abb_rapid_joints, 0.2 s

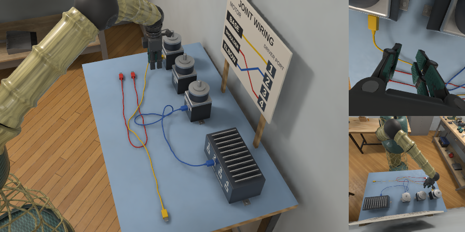R joints 124 2 27 78 -30 -52 61, 873 -27 102, 1 0 -100, -47 -88 -1, 34. Torso joints 641. Camera 104 -985 1113, 46 49 -74, 74 -67 1
MoveAbsJ [123.5,2.5,26.5,78.1,-30.0,-51.9,61.0], vmax, fine, tool0;
g_MoveTo 33.9;
Set_torso [641.0];

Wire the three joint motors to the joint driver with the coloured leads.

MoveAbsJ [127.7,5.7,23.3,86.7,-29.9,-48.0,66.4], vmax, fine, tool0;
